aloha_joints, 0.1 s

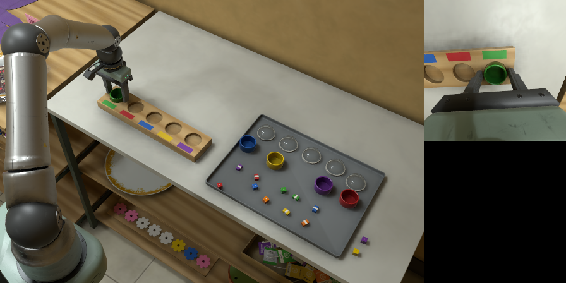R joints -41 48 -24 87 23 50 9, 573 248 43, 0 0 -100, 1 100 0, 59. Torso joints 487. Base. Camera -219 -618 1181, 54 34 -77, 54 -84 1
[-0.712, 0.829, -0.420, 1.518, 0.402, 0.881, 0.165, 0.54, 0.487, 0.000, 0.000, 0.000]

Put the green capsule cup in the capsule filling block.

[-0.712, 0.829, -0.420, 1.519, 0.402, 0.880, 0.164, 0.58, 0.487, 0.000, 0.000, 0.000]
